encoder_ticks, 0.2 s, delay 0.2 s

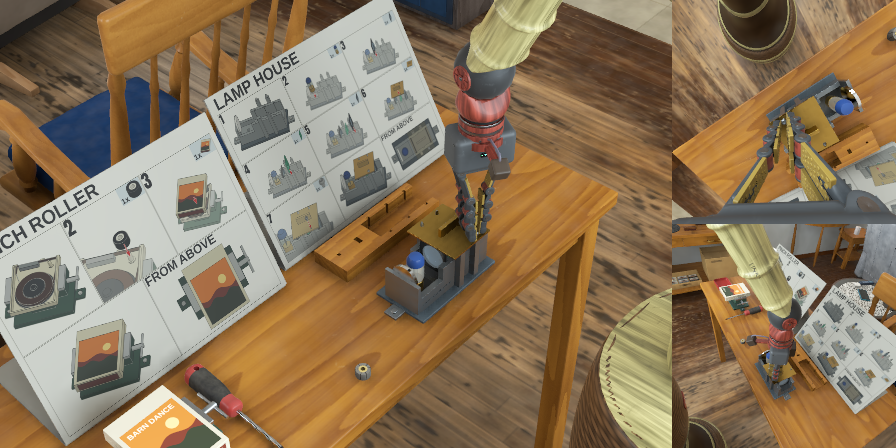R joints 9 12 36 104 0 27 18, 500 -75 106, 0 0 -100, 45 89 0, 7. Torso joints 245. Base. Camera -282 883 1206, 56 -49 -67, -68 -73 -4
2152,2190,2459,3227,2051,2361,2248,7,245,0,0,2048

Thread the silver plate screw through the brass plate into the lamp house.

2157,2186,2465,3233,2048,2350,2868,0,245,0,0,2048
